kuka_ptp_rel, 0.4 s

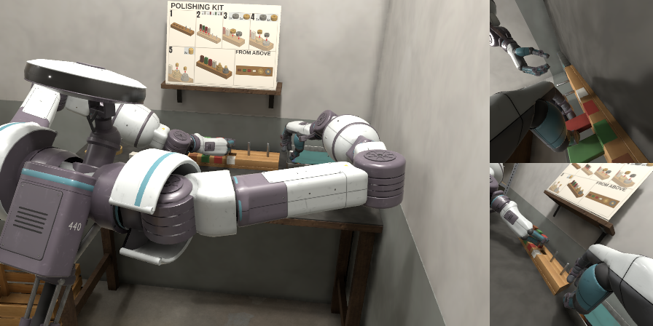R joints -47 121 79 89 127 -32 -40, 882 -249 909, 24 29 -93, 60 71 38, 25, tips 21 35 153, 30 80 155, 5 81 154. L joints 138 35 -120 111 -5 -50 32, 885 35 884, 93 26 -25, -26 96 0, 25, tips 22 -35 153, 29 -80 154, 6 -80 155. Torso joints 275. Base. Camera -619 -655 1582, 84 33 -43, 37 -93 3

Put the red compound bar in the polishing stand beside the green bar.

L: PTP_REL {A1 -0.25, A2 -0.04, A3 0.09, A4 -0.08, A5 -0.15, A6 -0.05, A7 -0.01}
L: GRIP(10.0)
